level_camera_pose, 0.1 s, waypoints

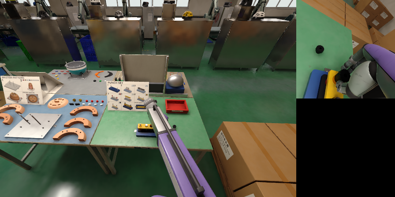R 118 775 580, 0 100 1, 91 0 -41, 24, tips 14 27 122, 21 66 123, 4 67 123, -13 65 120, -28 66 107. Base. Camera 894, 0 66 75, 100 0 0
R529694395500600501591500459024t500500500i500500500m500500500r500500500l500500500 B500500500

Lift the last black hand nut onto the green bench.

R529694395500600500592500460008t502513496i500495499m501498499r500496500l500497500
